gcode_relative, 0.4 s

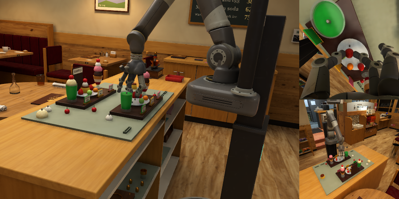R 476 28 96, 0 -1 -100, 94 -33 0, 19, tips 0 -22 175, 30 94 176, 0 20 177, -30 103 174. Base. Camera -162 1117 444, 43 -86 -29, -88 -47 7

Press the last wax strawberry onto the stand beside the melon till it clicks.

G91 G1 X0.5 Y3.1 Z-2.2 A0.0 B0.0 C0.0 S3.8
